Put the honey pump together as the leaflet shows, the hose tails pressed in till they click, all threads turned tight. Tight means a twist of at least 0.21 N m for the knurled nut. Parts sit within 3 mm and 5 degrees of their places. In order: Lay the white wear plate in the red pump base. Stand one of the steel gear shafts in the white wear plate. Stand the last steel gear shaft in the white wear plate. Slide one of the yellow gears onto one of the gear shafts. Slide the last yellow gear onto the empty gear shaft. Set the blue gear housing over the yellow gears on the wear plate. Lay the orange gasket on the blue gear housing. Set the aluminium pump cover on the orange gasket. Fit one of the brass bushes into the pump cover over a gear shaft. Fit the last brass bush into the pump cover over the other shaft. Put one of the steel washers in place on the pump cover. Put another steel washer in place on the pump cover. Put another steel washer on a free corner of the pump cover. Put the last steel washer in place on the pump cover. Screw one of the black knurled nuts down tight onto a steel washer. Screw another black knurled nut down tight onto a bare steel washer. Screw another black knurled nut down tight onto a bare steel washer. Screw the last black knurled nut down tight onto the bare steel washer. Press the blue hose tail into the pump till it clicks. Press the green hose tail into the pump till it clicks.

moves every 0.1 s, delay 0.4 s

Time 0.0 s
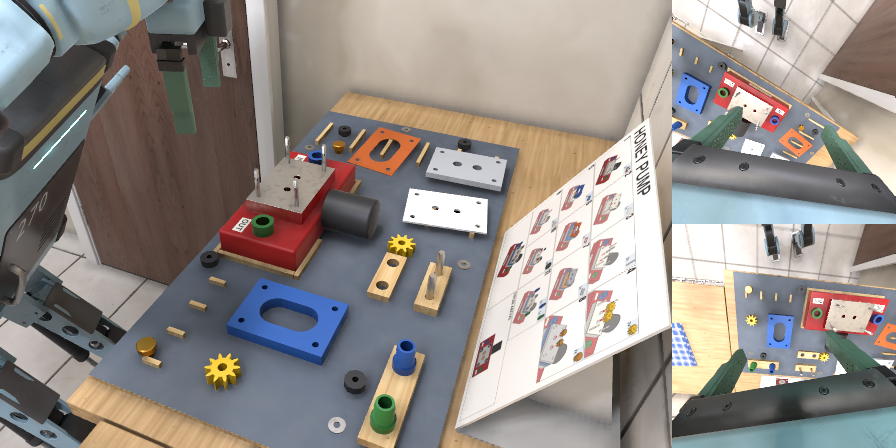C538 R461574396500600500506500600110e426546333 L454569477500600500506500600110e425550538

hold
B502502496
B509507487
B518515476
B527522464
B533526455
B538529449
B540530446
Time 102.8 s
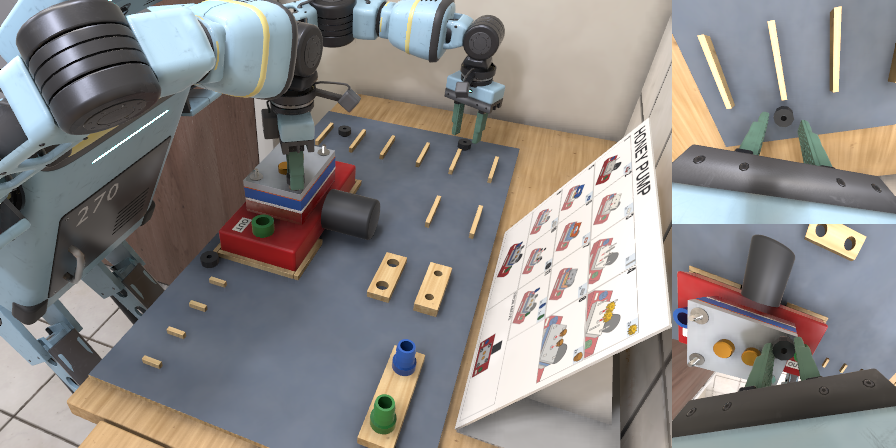C538 R485624432500600500509500400029e445550368 L572648512500600500429500570042e499591536

R500500499499550500500e500499501
R500500499500551500500e500500500
R500500499500550500500e499499501
R500500499499550501500e499499502
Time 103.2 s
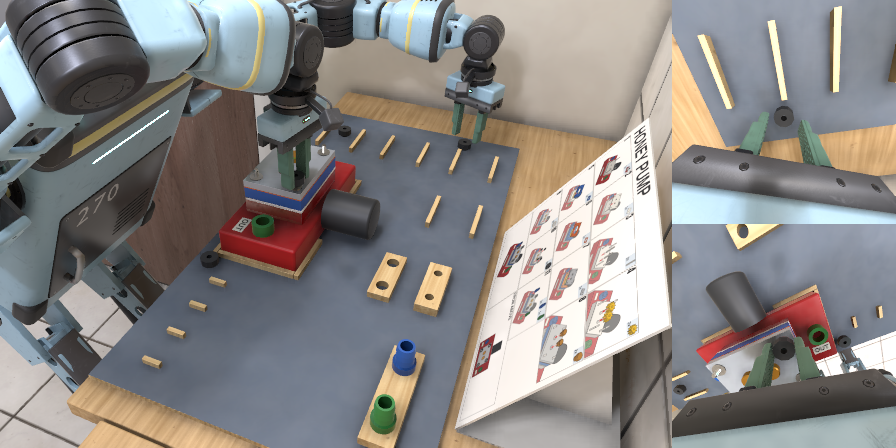C538 R485624432500600501437500423029e442546371 L572648512500600500429500570042e499592536

R500499499500544501500e500500500
R500499499500525500500
hold
R500499499500501501500
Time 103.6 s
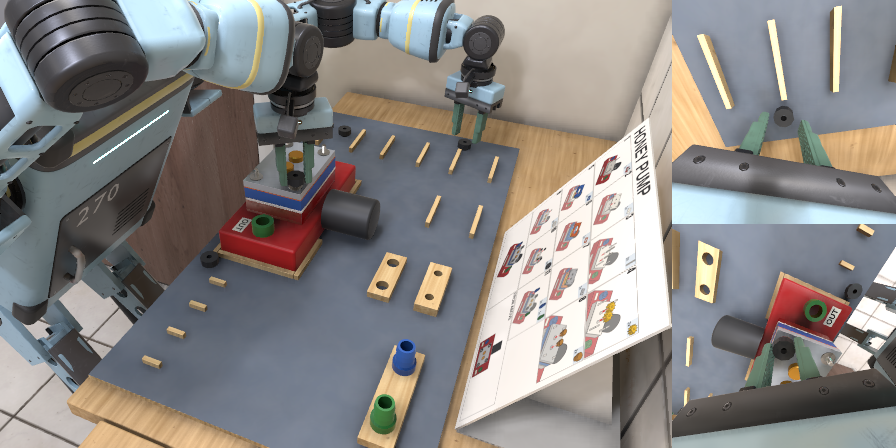C538 R485624432500600500401500488029e442546372 L572648512500600500429500570042e499592536

hold
hold
R500499499500492500510
R500500499500481500506
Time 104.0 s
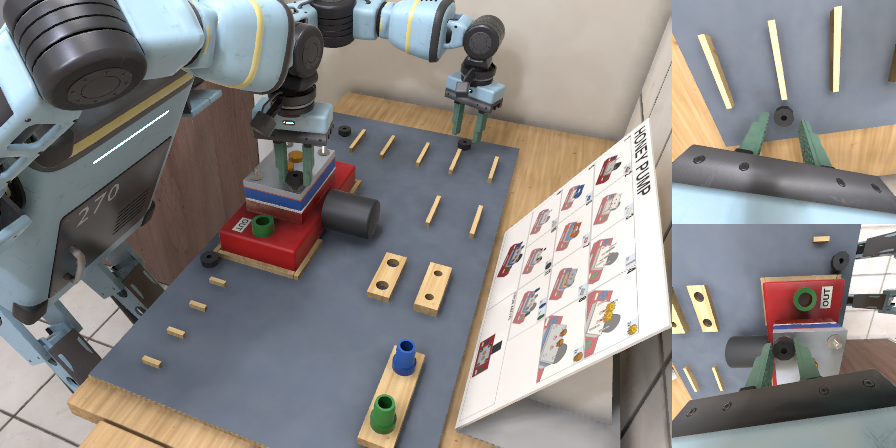C538 R485624432500600501402500519029e441545372 L572648512500600500429500570042e499592536

R499500500500464501500
R500500501500450501500
R500500501500443500500
R500500500500442499500
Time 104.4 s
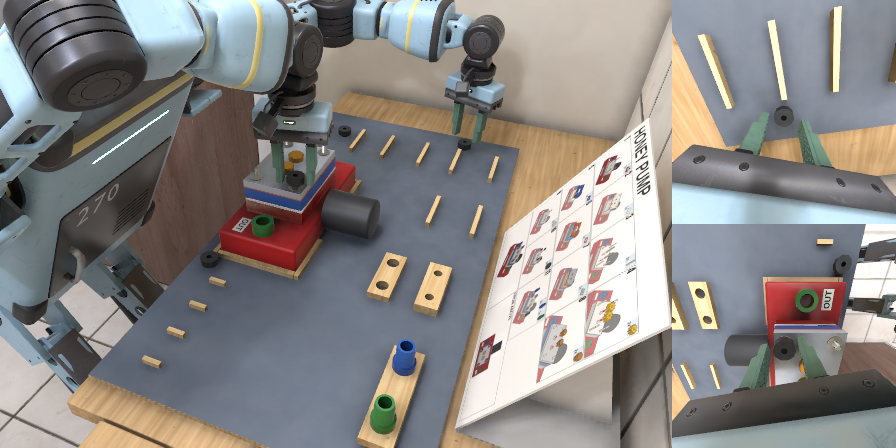C538 R485623431500600500401500511039e441546372 L572648512500600500429500570042e499592536

R500500500500442500500
R500501500500443500500
R500501500500443500500
R500500500500442500500
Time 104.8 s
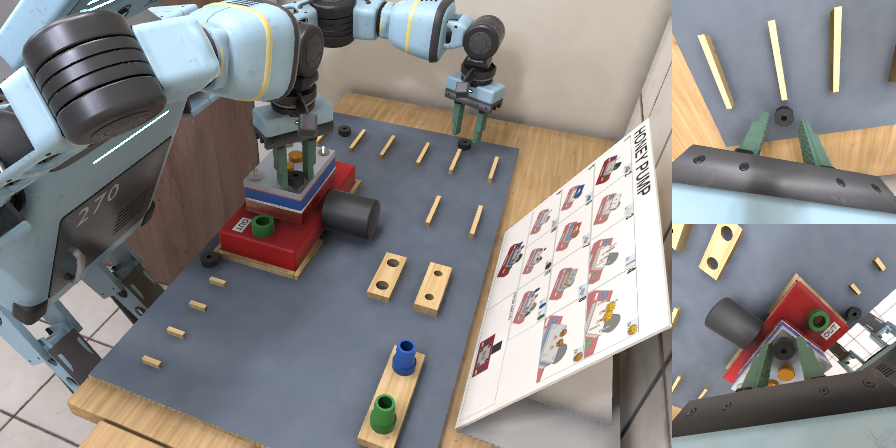C538 R485624432499600500420500440035e446552367 L572648512500600500429500570042e499592536

R501500500500442500500
R500500500500443500500e505512496
R500500500500443500500
R500500500500442500500
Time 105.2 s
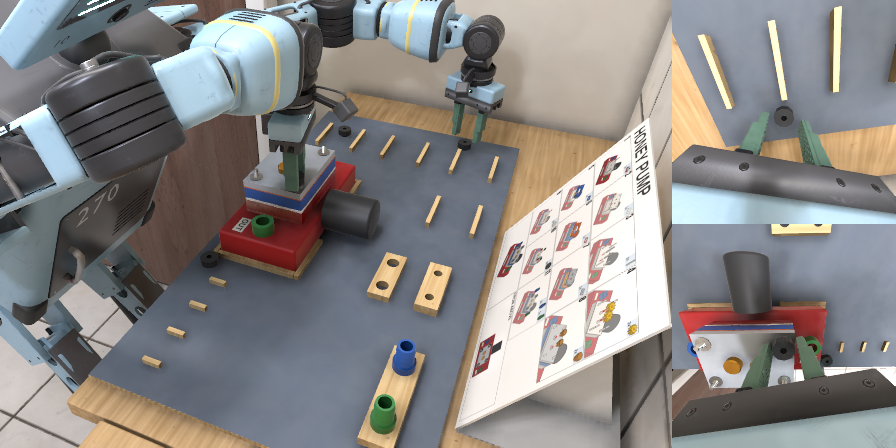C538 R485624432499600500494500400035e450560363 L572648512500600500429500570042e499592536

R500501500500442500500
R500500500501442500500
R500500500501443500500
R500500500500442500500e503510499
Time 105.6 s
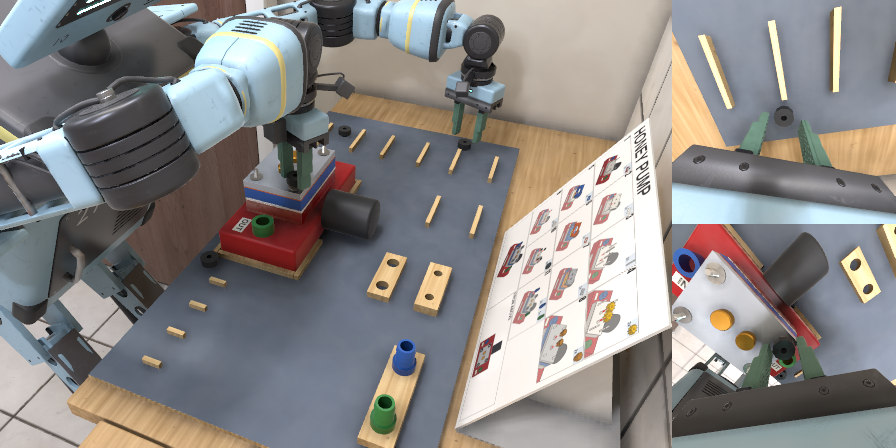C538 R485624432499600500572500431035e453566362 L572648512500600500429500570042e499591536

R500500500500442500500
R500500500500442500500
R500500500500443500500
R500500500500442500500
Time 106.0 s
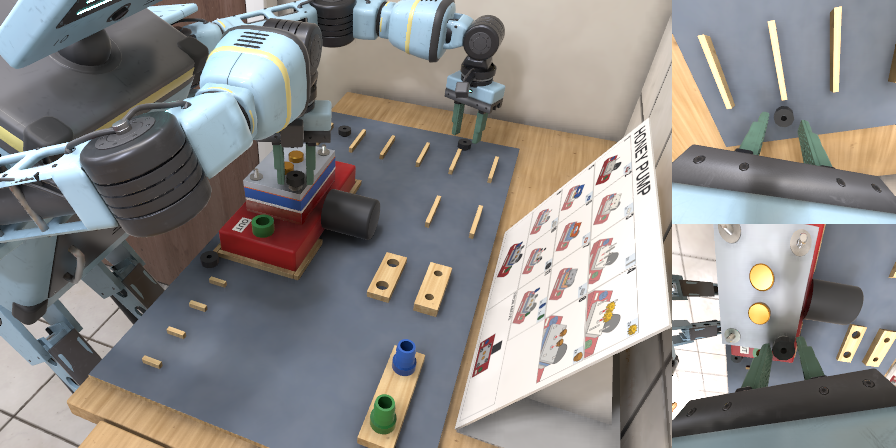C538 R485624432499600500599501511035e455573361 L572648512500600500429500570042e499591536

R500500500500442500500e501506499
R500500500500442500500
R500500500500443500500
R500500500500443500500
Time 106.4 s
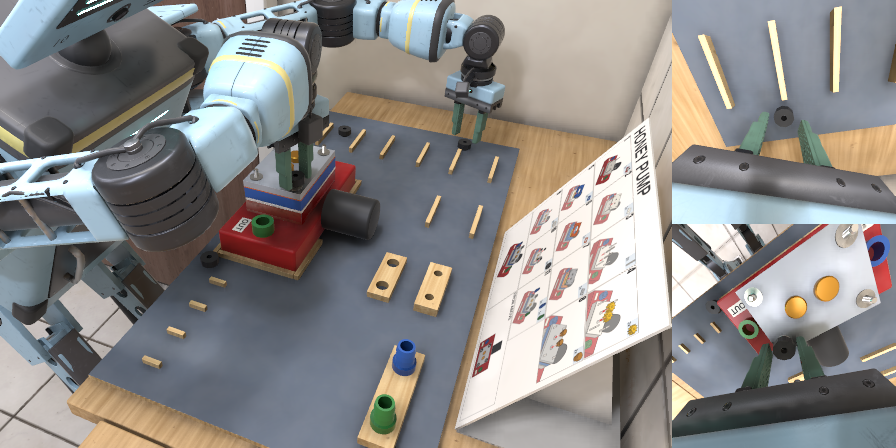C538 R485624432499600500555500583035e456578361 L572648512500600500429500570042e499591536

R500500500500442500500
R500500500500446500500
R500500500500466500500
hold
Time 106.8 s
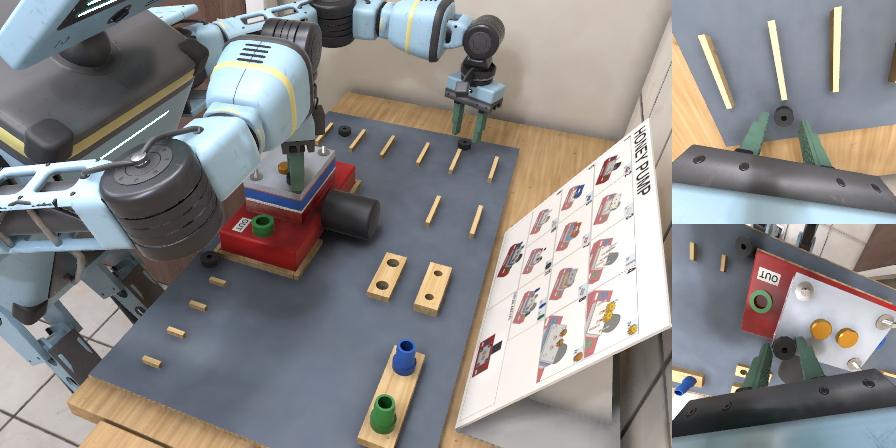C538 R485624432499600500472500596035e457581361 L572648512500600500429500570042e499592536

hold
hold
R500500500500508500487
R500500500500519500500
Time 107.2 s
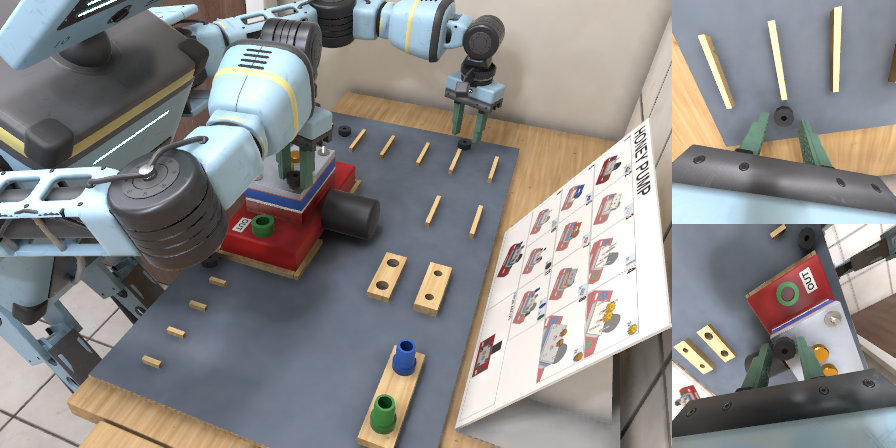C538 R485624432499600500421499561035e458585361 L572648512500600500429500570042e499592536

R500500500500536500500
R500500500500550500500e498491498
R500500499500556500500
R500500499500557500493
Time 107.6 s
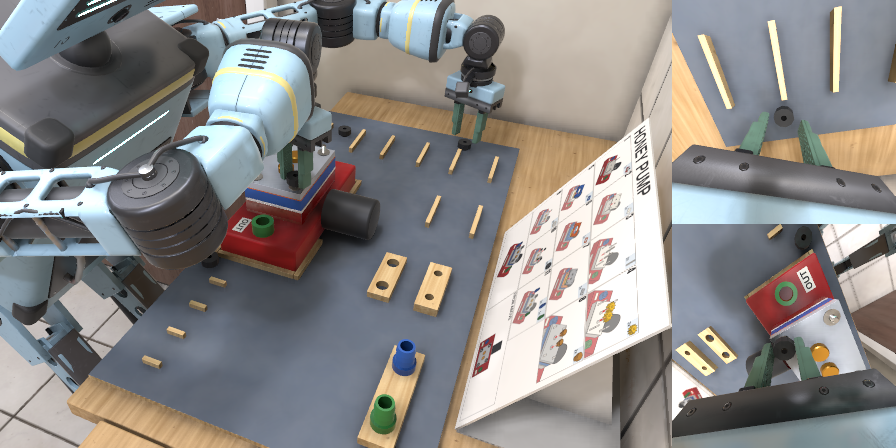C538 R485624432499600500426499568028e458584361 L572648512500600500429500570042e499592536

R501500499499557500504
R501500499500558500500
R501500499500558500500e497488500
R500500499499557500500
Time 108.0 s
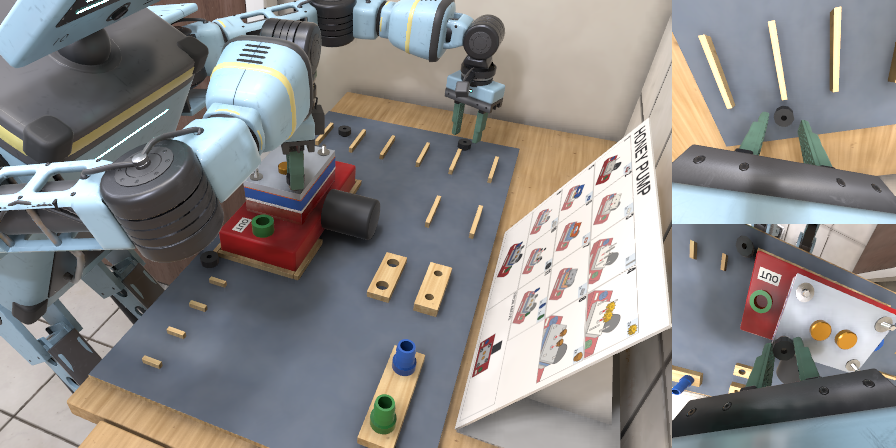C538 R485624432499600500491499600028e457581361 L572648512500600500429500570042e499591536

R500500499499557500500
R500500499500558500500
R500500499500558500500e496487501
R500500499500557501500
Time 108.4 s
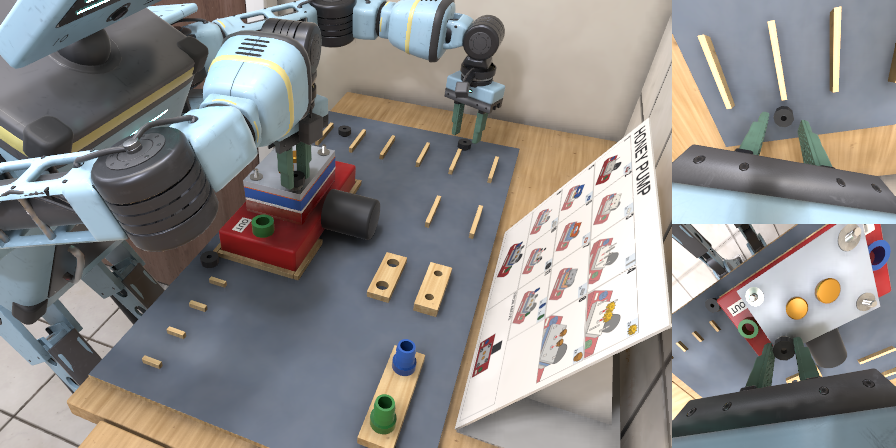C538 R485624432499600501570500571028e456578361 L572648512500600500429500570042e499591536

R500500499500557501500
R500500499500557500500
R500500499500557500500e495485503
R500500499500558501500
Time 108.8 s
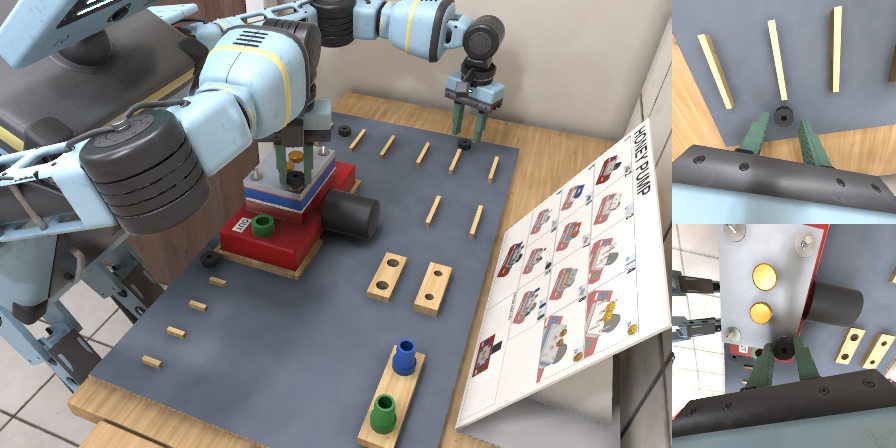C538 R485624432500600500600500493028e455573361 L572648512500600500429500570042e499591536

R500500499500557501500
R500500499500557501500
R500500499500557500500e493483506
R500500500499557500500
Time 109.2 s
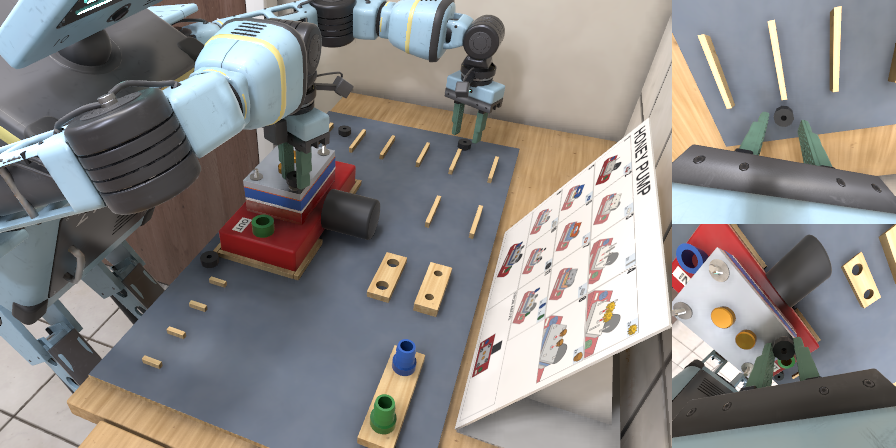C538 R485624432500600500559500420028e453567361 L572648512500600500429500570042e499591536

R500500500499558500500
R500500500500557500500
R500500500500557500500
R500500500499557500500e489481511
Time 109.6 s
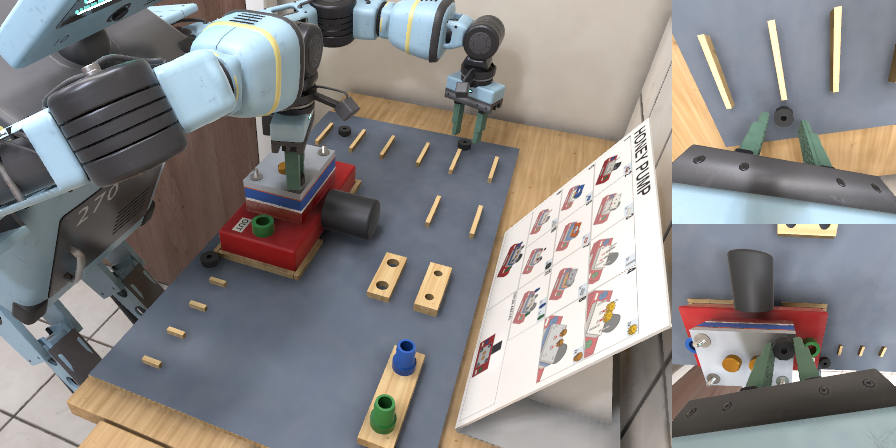C538 R485624432499600501478500403028e450561363 L572648512500600500429500570042e499591536

R500500500499557501500
R500500500500553501500
R500500500500533500500
R500500500500512500500
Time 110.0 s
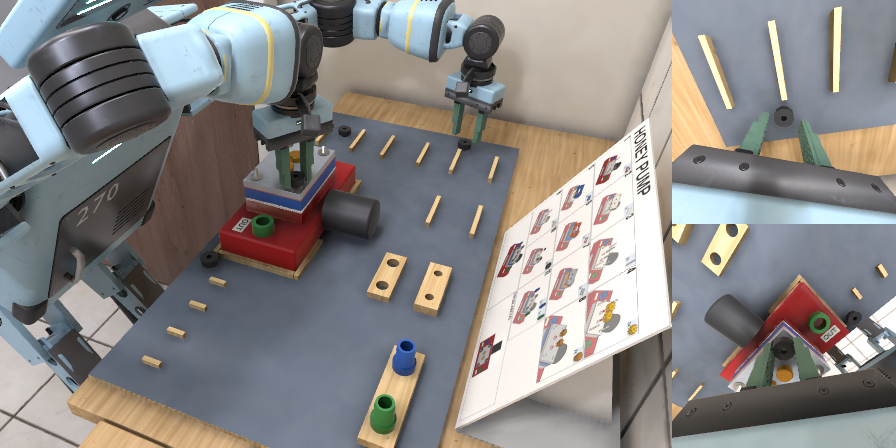C538 R485624432500600501411500454028e447554366 L572648512500600500429500570042e499591536

hold
hold
R500500500500492500510
R500500500500481500508
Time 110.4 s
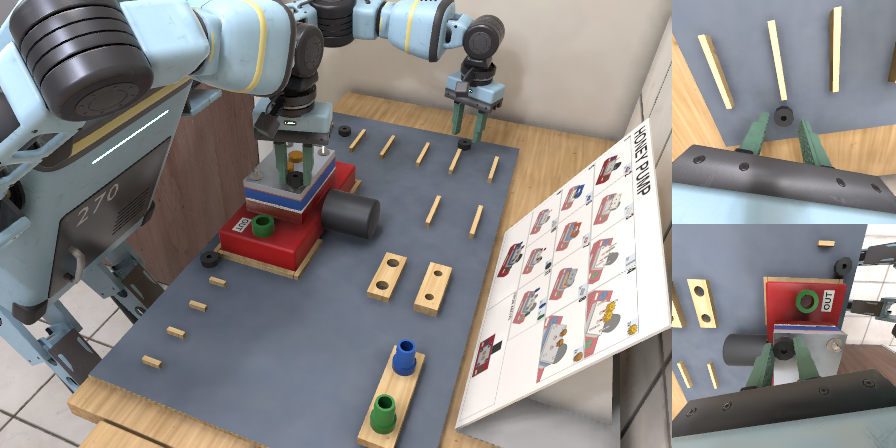C538 R485624431500600500401500514028e443548370 L572648512500600500429500570042e499591536

R500500500500464500500
R500500500500450500500
R500501500500444500500
R500500500500443500500
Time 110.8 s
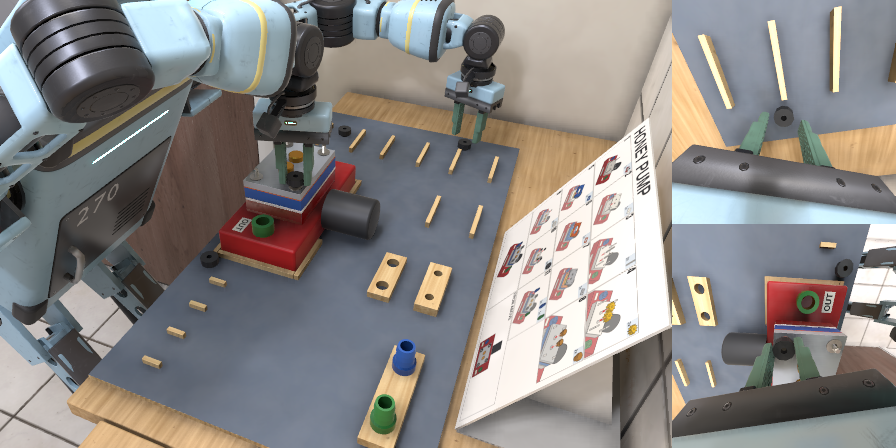C538 R485624432499600500400499506035e443548370 L572648512500600500429500570042e499591536

R500500500500443500500e507514493
R500500500500444500500
R500500500500443500500
R500500500501443500500
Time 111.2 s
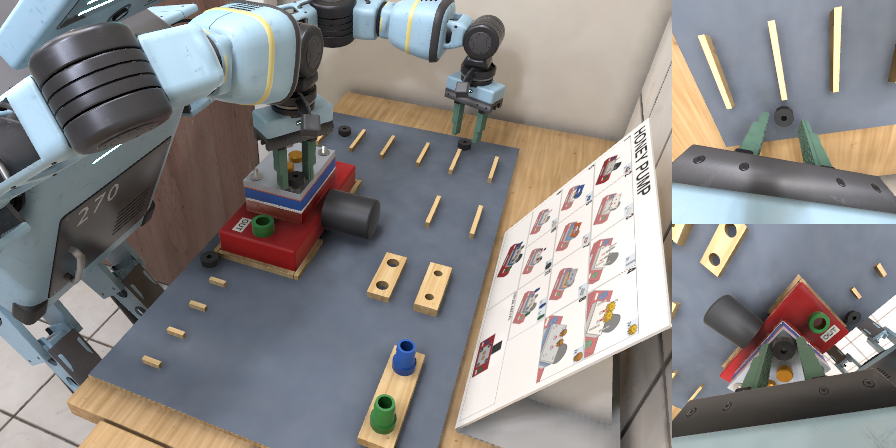C538 R485624432499600500423499437035e447554366 L572648512500600500429500570042e499591536

R500500500501443500500
R500501500500443500500
R500501500500443500500e505512498
R500500500500443500500
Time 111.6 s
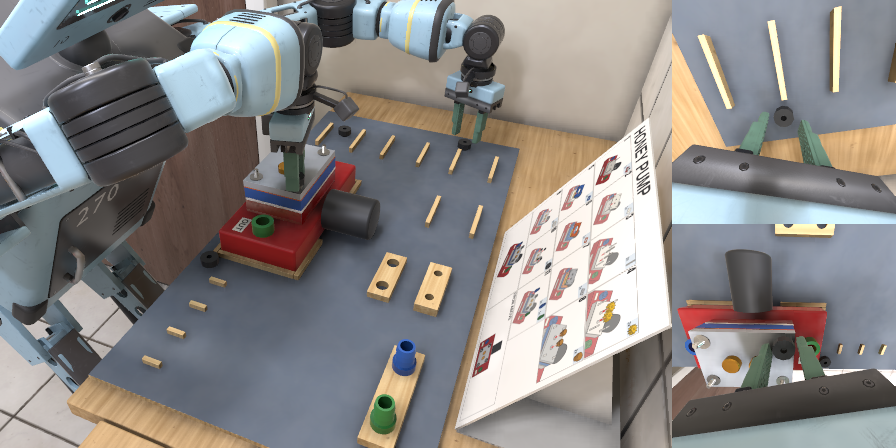C538 R485624432499600500498500400035e450561363 L572648512500600500429500570042e499592536

R500499500500443499500
R500500500500442500500
R500500500500442500500
R500501500500443500500
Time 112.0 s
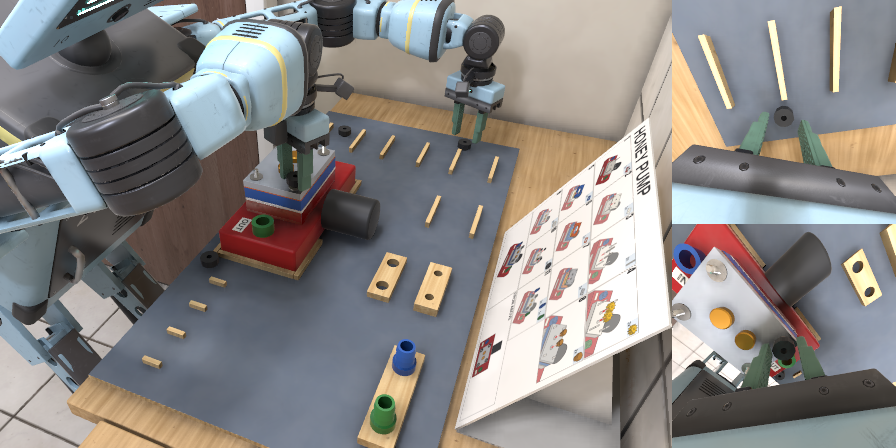C538 R485624432499600500574501433035e453568361 L572648512500600500429500570042e499591536

R500500500500444500500e502509498
R500500500500443500500
R500500500500442500500
R500500500500443500500
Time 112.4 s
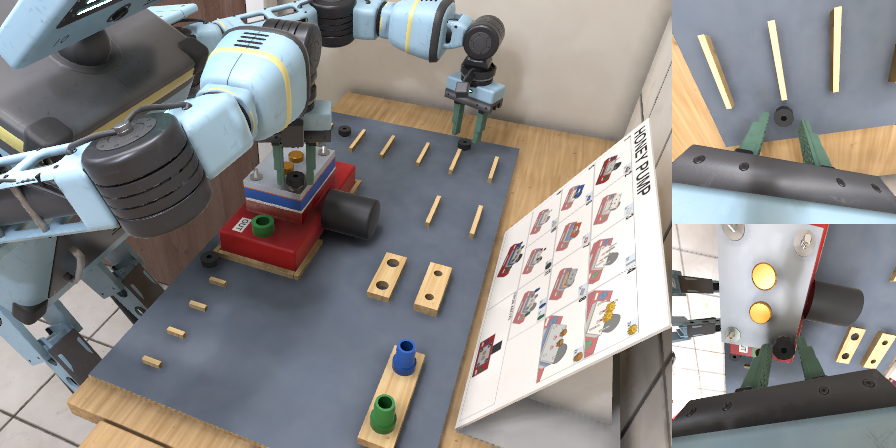C538 R485624432499600500599501514035e455574361 L572648512500600500429500570042e499591536

R500500500500443500500
R500500500500443500500e502507501
R500500500500443500500
R500500500500443500500
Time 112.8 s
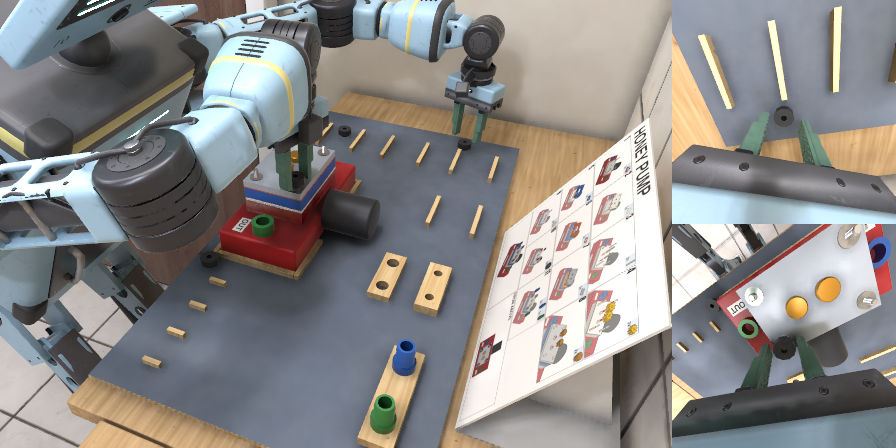C538 R485624432500600500554500584035e456578361 L572648512500600500429500570042e499592536

R500500500500442500500
R500500500500446500500
R500500500500467500500
R500501500500489500500
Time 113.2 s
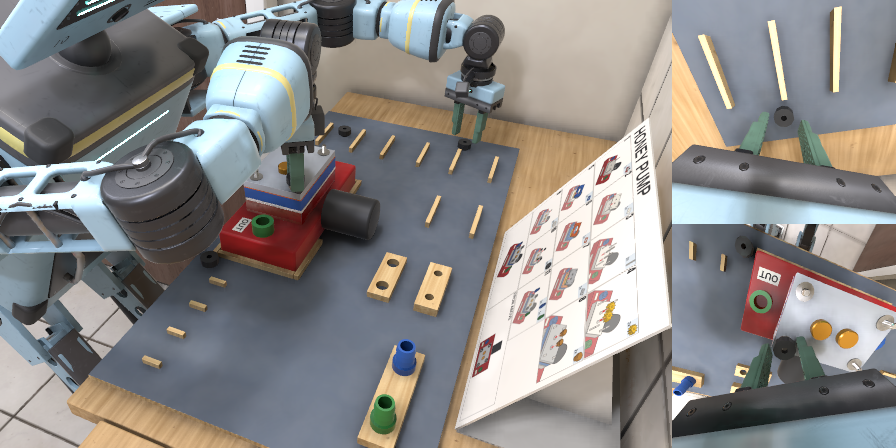C538 R485624432499600500471500596035e457582361 L572648512500600500429500570042e499592536

hold
R500500500
R500500500500501500486
R500500500500508500500
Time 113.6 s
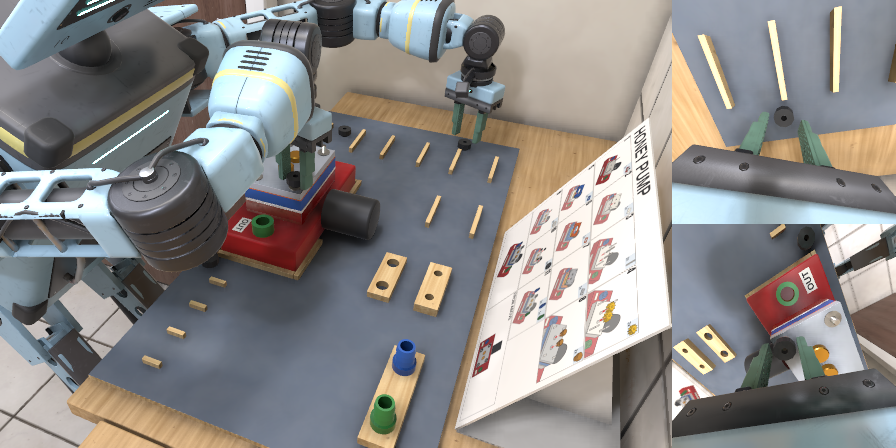C538 R485624432499600500421499561035e458585361 L572648512500600500429500570042e499592536

R500500500500519500500
R501500500500535500500e498492498
R501500500499549500500
R501500500499556500493
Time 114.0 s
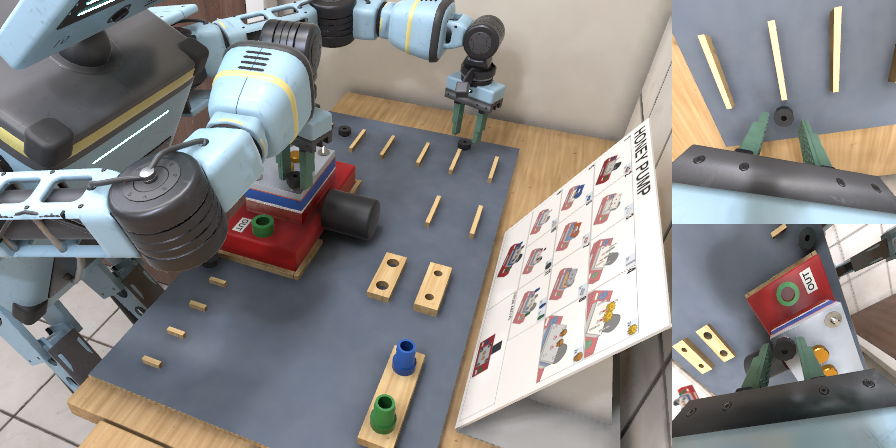C538 R484624432499600500422499563029e458585361 L572648512500600500429500570042e499592536

R501500500500558500500
R501500499500558500500
R501500499500557500500
R501500499500557500500
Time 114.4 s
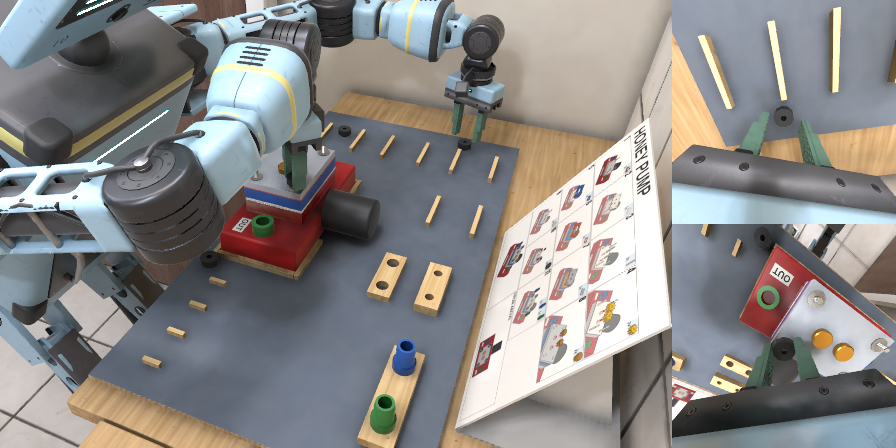C538 R484624432499600500469500595028e458582361 L571648512500600500429500570042e499591536

R501500499499557500500e496487499
R501500499499557500500
R501500499499557500500
R501500499499558500500
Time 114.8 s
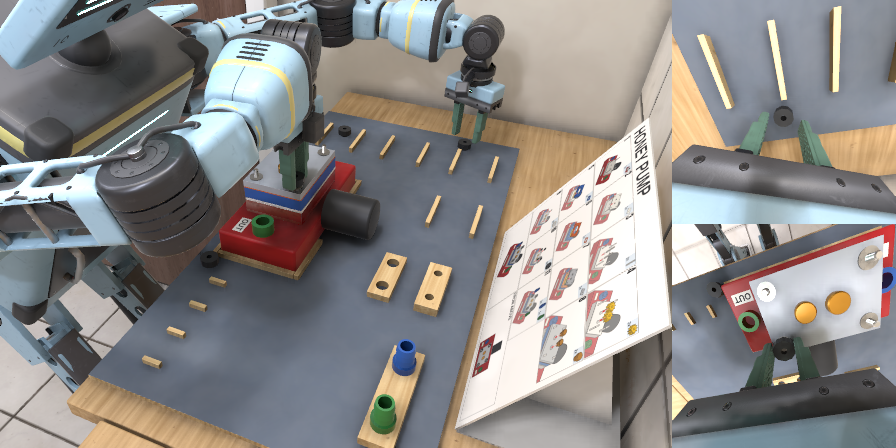C538 R484624432499600501553500585028e457580361 L572648512500600500429500570042e499592536

R500500498499558500500
R500500499500557501500e495486500
R500500499500557501500
R500500499500557501500
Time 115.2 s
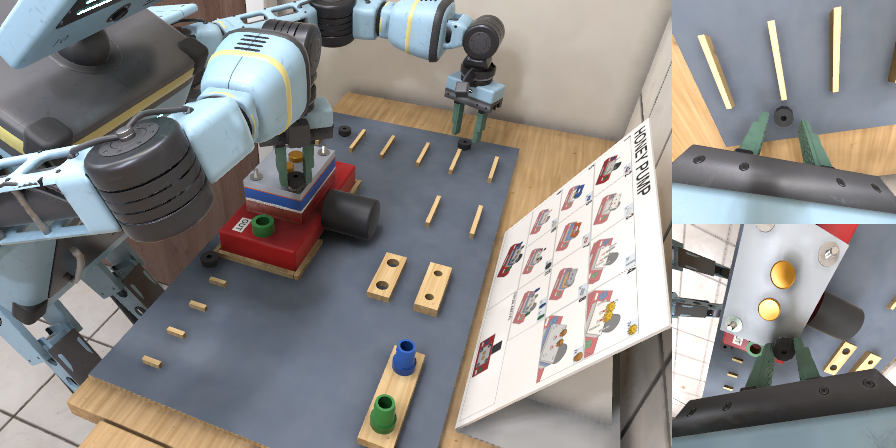C538 R485624432500600501599500515028e455575361 L572648512500600500429500570042e499591536

R500500499499557501500
R500500499500557501500
R500500499500557500500e493483504
R500500499500558500500
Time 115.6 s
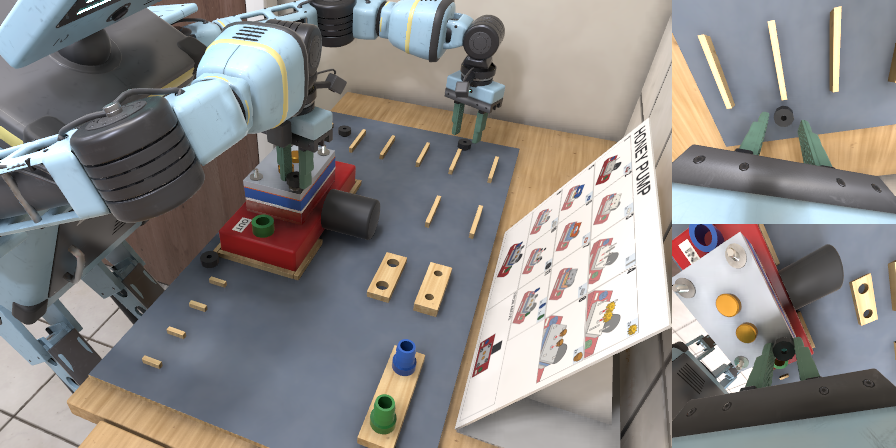C538 R485624432500600501576501435028e454569361 L572648512500600500429500570042e499591536

R499500499500557500500
R499500500500557501500
R499500500500557501500
R499500500500557500500
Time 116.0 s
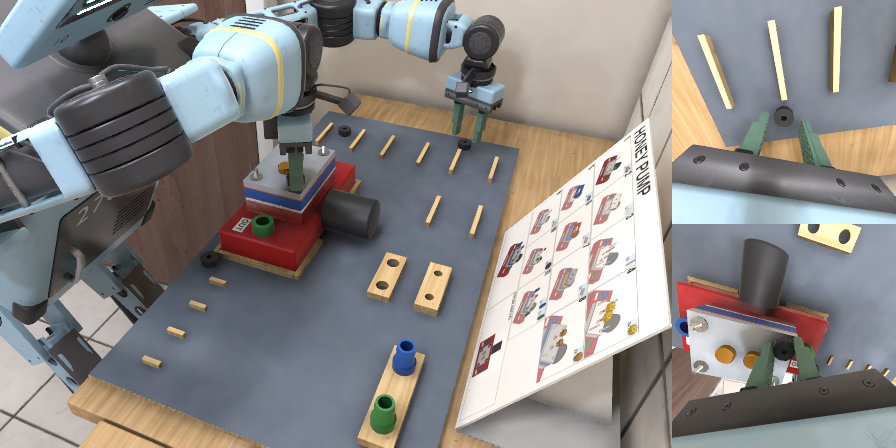C538 R485624432500600500499500400028e451563362 L572648512500600500429500570042e499591536

R500500500499557500500e490481511
R500500500499557500500
R500500500500553500504
R500500500500533500500
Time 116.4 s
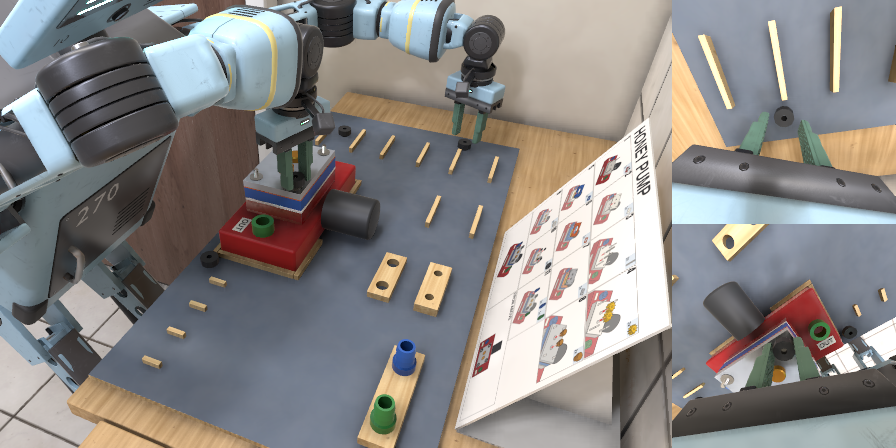C538 R485624431500600501423500436028e448557365 L572648512500600500429500570042e499591536

R500500500500512500500
hold
hold
hold
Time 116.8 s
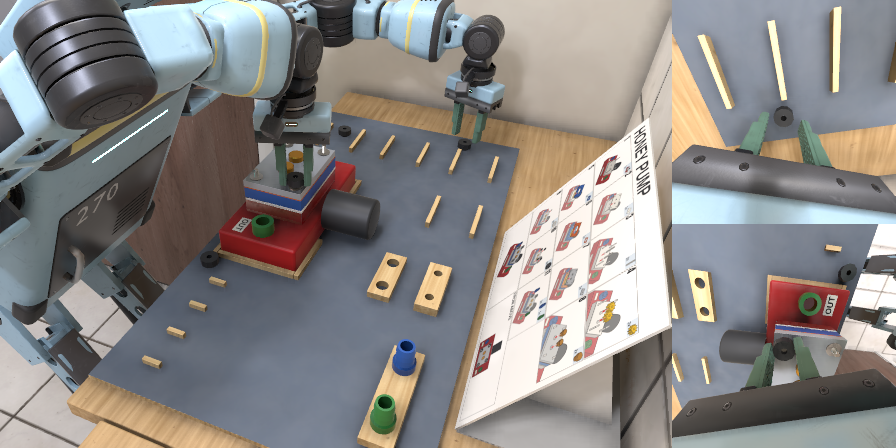C538 R485624431500600500400500510028e444549369 L572648512500600500429500570042e499591536

hold
R500500500500491500510
R500500500500480500507
R500500500500464500500
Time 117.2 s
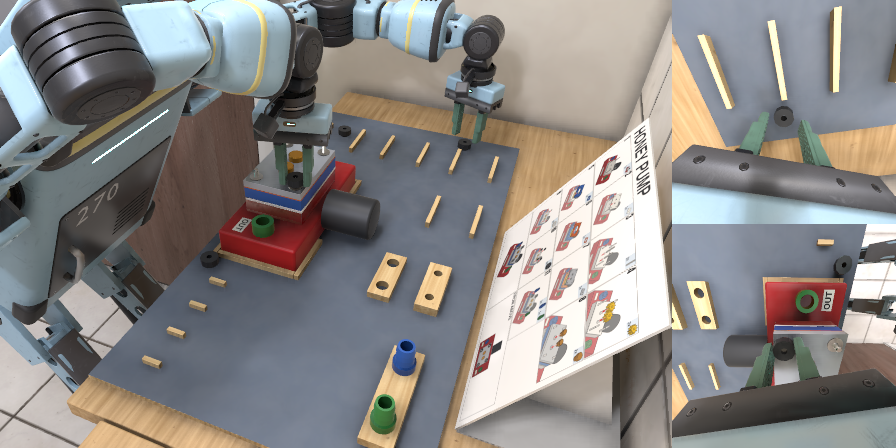C538 R485624431500600500401500514028e443548370 L572648512500600500429500570042e499591536

R500500500500451500500
R500500500500445500500
R501500500500443500500
R500500500500443500500
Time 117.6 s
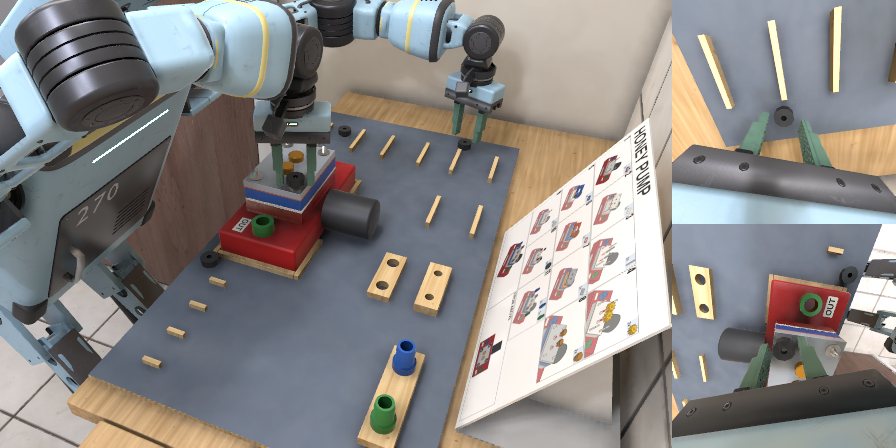C538 R485624431500600500400500493035e444549369 L572648512500600500429500570042e499591536

R500500500500443500500e506513495
R500501500500443500500
R500500500500443500500
R500500500500443500500
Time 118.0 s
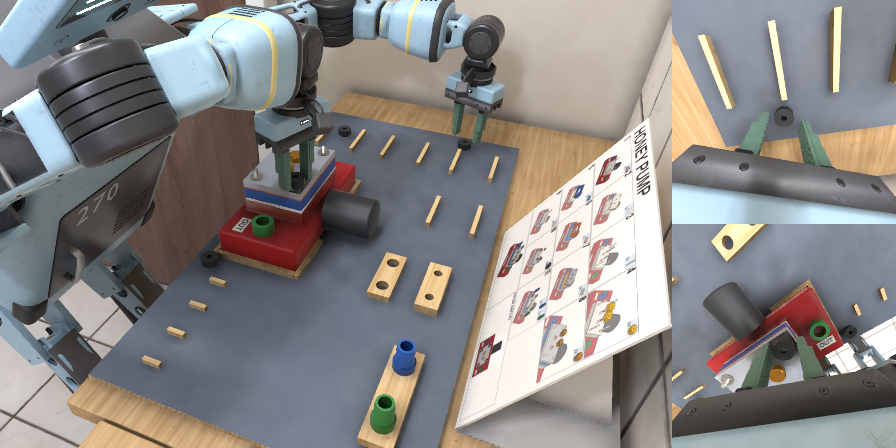C538 R485624432499600500438500421035e448557365 L572648512500600500429500570042e499591536

R500500500500443500500
R500500500500443500500
R500500500501443500500
R500500500501443500500e503510497
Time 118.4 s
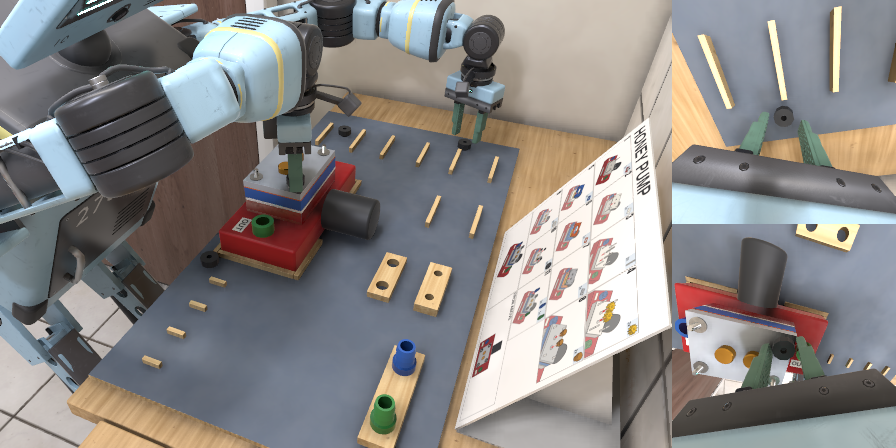C538 R485624432499600500519500402035e451564362 L572648512500600500429500570042e499591536

R500501500500443500500
R500500500500443500500
R500500500500443500500
R500500500500443500500
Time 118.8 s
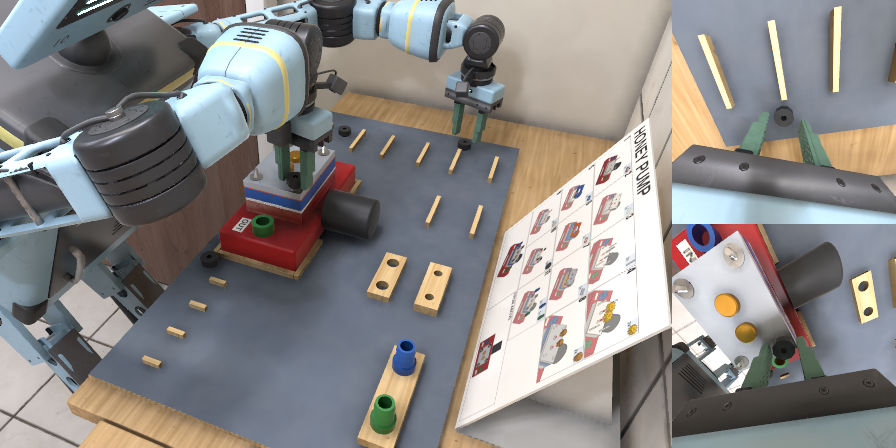C538 R485624432499600500587501451035e454570361 L572648512500600500429500570042e499591536

R500500500500443500500
R500500500500443500500
R500500500500443500500e502508500
R500501500500443500500
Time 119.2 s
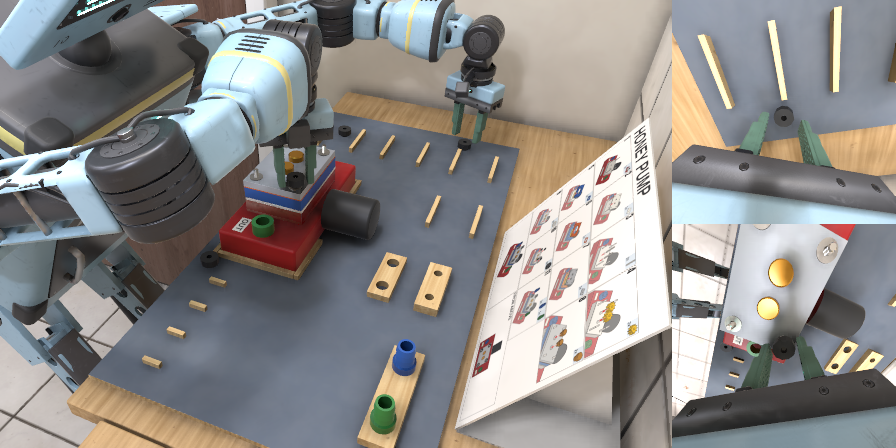C538 R485624432499600500594501535035e456575361 L572648512500600500429500570042e499592536

R500500500500443500500
R500500500500443500500
R500500500500443500500
R500500500500443500500e501506500
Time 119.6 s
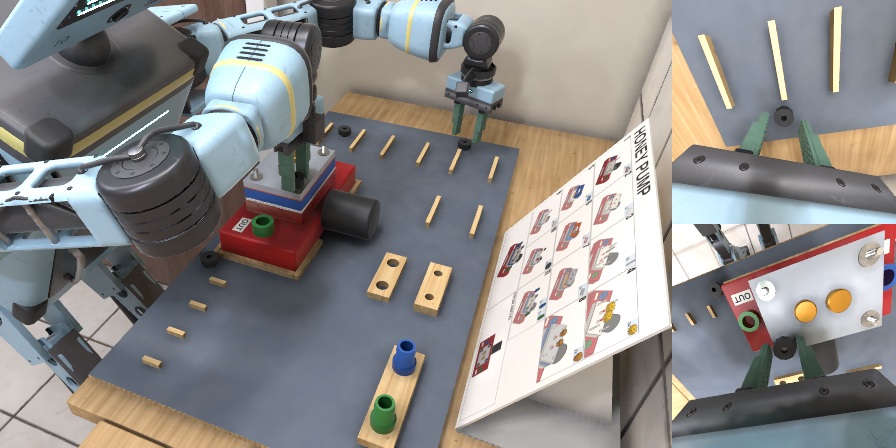C538 R485624432499600500535500594035e457580361 L572648512500600500429500570042e499592536

R500500500500446500500
R500500500500466500500
hold
hold
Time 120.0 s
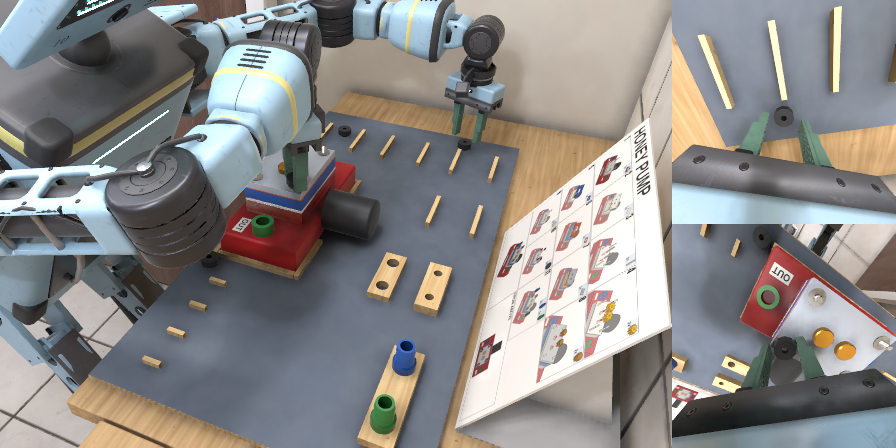C538 R485624432499600500452500588035e458584361 L572648512500600500429500570042e499592536

hold
R500500500500508500487
R500500500500519500500
R501500500500536500500
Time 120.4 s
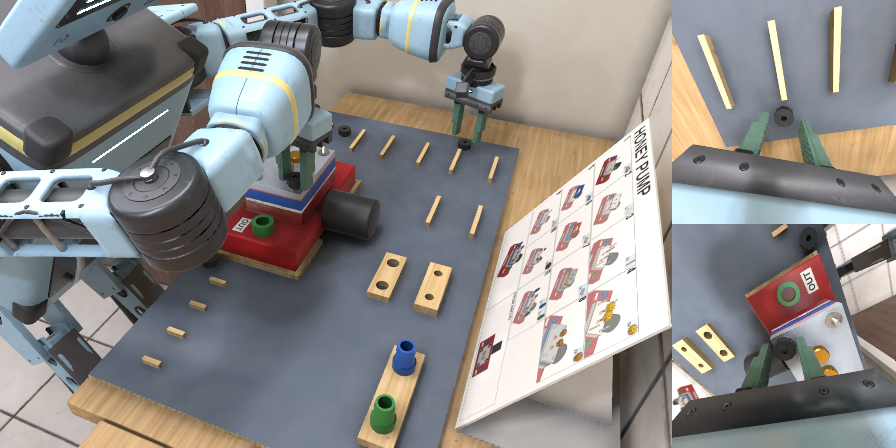C538 R485624432499600500421499561035e458585361 L572648512500600500429500570042e499591536

R501500500500550500500e498491498
R501500500500556500492
R501500500500557500500
R501500499500557500500
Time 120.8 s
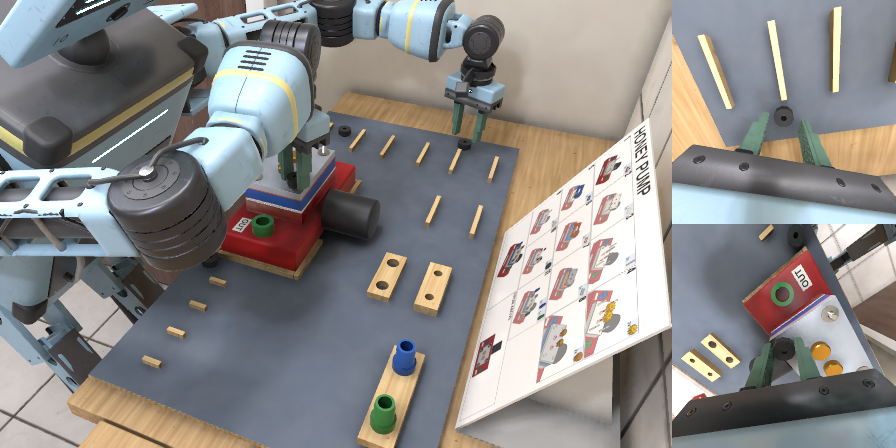C538 R484624432499600500435499576029e458585361 L572648512500600500429500570042e499591536

R501500499500558500500
R501500499500558500500
R501500499500557500500e497488500
R501500499500558500500
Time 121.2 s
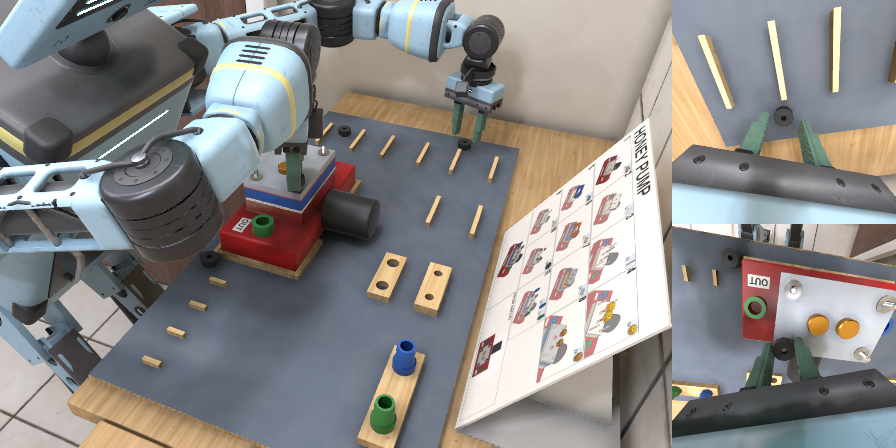C538 R484624432499600500512500599029e457581361 L572648512500600500429500570042e499591536

R501500499500558500500
R501500499500557501500
R500500499500557501500
R500500499500557501500e495486500
